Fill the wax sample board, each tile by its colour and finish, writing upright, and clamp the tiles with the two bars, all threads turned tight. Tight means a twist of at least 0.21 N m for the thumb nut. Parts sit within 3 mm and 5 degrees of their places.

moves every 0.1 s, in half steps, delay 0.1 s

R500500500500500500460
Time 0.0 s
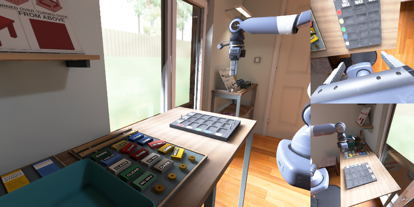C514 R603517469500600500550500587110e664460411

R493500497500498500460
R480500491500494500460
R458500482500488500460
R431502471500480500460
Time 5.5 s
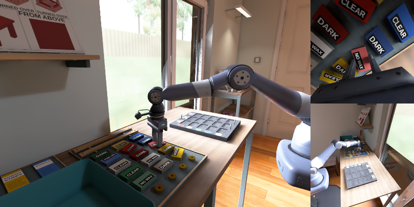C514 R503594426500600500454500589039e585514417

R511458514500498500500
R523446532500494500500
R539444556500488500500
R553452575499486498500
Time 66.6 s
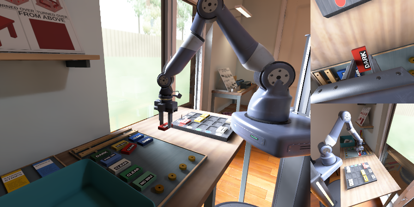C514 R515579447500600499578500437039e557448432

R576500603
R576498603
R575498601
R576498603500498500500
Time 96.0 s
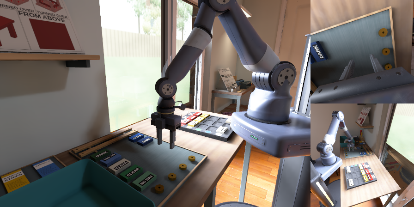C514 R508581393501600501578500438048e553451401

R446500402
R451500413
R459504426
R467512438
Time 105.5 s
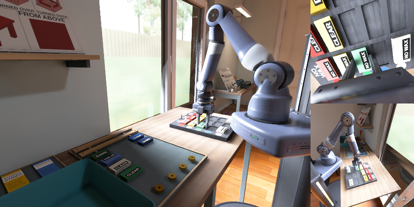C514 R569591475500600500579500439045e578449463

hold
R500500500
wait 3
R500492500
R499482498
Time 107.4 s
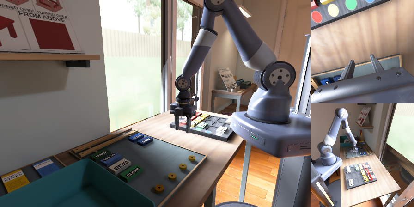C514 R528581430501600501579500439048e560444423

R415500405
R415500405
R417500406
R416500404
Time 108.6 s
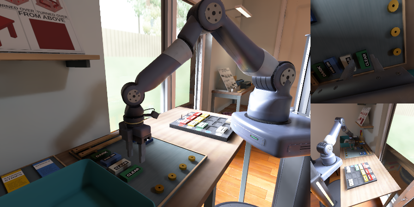C514 R482584377500600501578500437048e542467393

R486524483
R493516493
R497508499
hold
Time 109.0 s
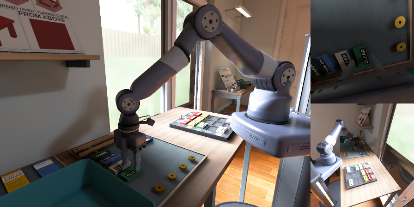C514 R480588374500600500578500437048e540471391

R501500502
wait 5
R504498502
hold
hold
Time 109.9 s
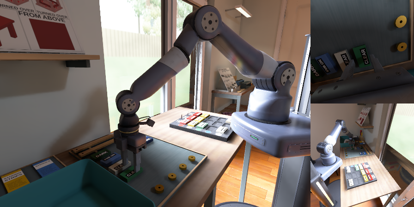C514 R480588374500600500578500437048e539471391

hold
R504506502
R504516502
R503520501
R501520502
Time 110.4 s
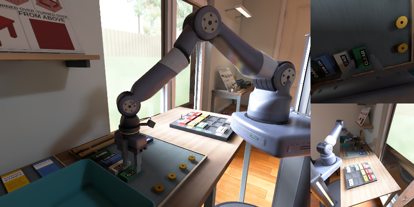C514 R480590375500600500578500437048e539472391

R501514502
R501508502
hold
hold
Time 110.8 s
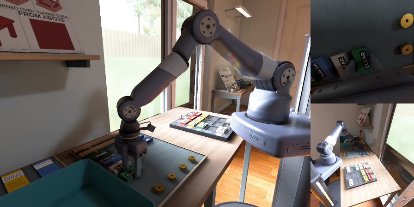C514 R480594375500600500578500437048e538474391

R501498502500500500482
hold
hold
hold
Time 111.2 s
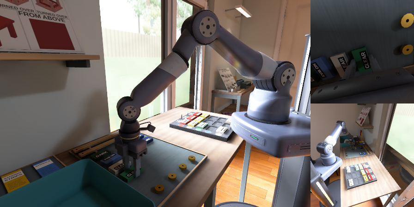C514 R480594375500600500578500437040e538475391

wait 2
R503490501
R505478504
R515458516
R529442534
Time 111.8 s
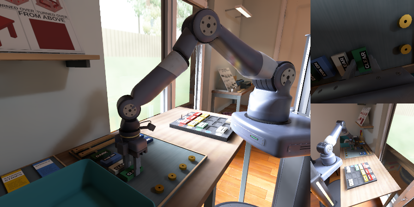C514 R480592375500600500578500437039e539473391

R548442555
R565452575
R578470590
R586484599
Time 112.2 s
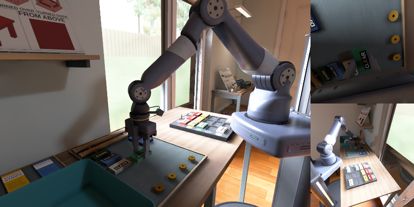C514 R490581386499600500578501437039e546459398

R586494599
R589498600
R588500598499498498500
R588500598
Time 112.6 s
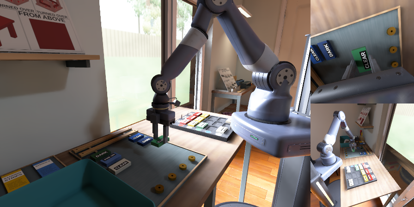C514 R508578407499600500578501437039e554448410

R587498601
R587498601
R586500599
R586500599
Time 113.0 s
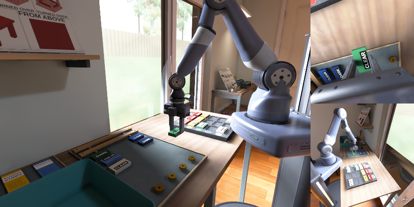C514 R527578429500600499578500438039e562442424

R586500599
R587500601502498499500
R588500603
R588498603
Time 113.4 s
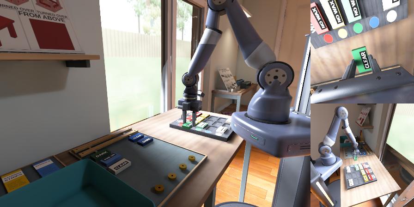C514 R546578451500600499579500438039e570440438

R585498598
R585500598
R579500592
R571502583502498499500
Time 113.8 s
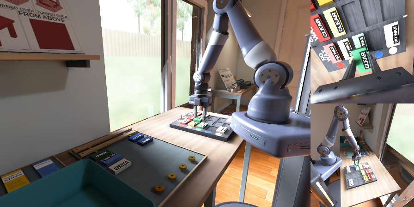C514 R565578472499600499579500438039e583439453

R557510570
R549520561
R539528549
R527532535
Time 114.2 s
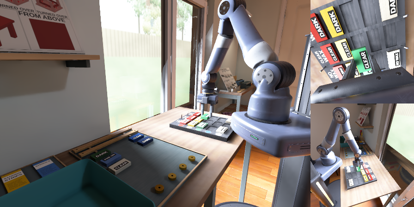C514 R579581489500600500579500439039e592444466

R516528521
R508520512
R502512503
hold
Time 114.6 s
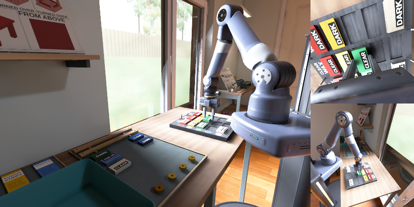C514 R582587493500600500579500439039e593447470

hold
R500500500
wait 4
R499500498
R498500497
hold
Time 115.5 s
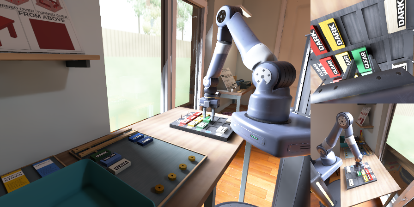C514 R582588493500600500579500439039e592448471

hold
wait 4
R502504499
R502508499
R500506500503500501500
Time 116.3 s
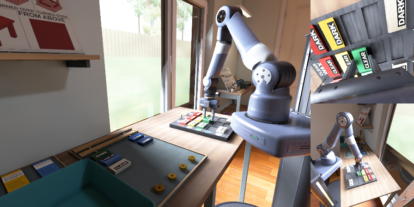C514 R582588493500600500579500439039e592448471

R500504500
R502506499
R502506499
R500506500
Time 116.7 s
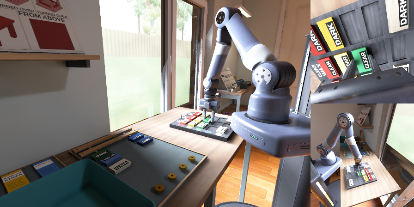C514 R582590493500600501579501439039e592449472

R499506498
hold
hold
R500500500500500500510
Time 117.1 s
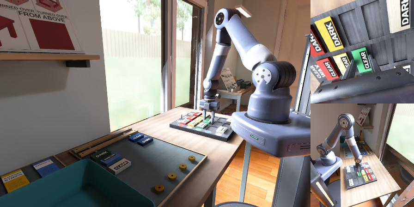C514 R582591493500600501579501439039e591450473

R500500500500500500506
hold
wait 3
R501492497
R498482497
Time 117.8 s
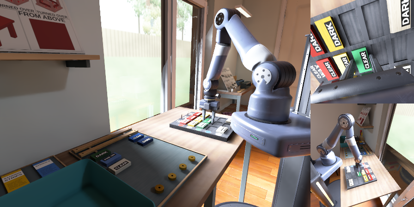C514 R582591493500600501579501439045e591450473

R490466492
R479458485
R455462472
R432474458500500500503
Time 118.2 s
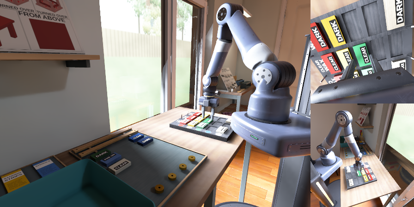C514 R580584492500600501579501439045e592445467

R411486443
R398496435
R390500430498502501500
R393500431
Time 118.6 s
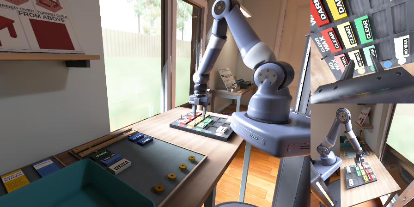C514 R562581480500600502579501439048e581443457

R390500430
R390500430
R389500431
R390500430
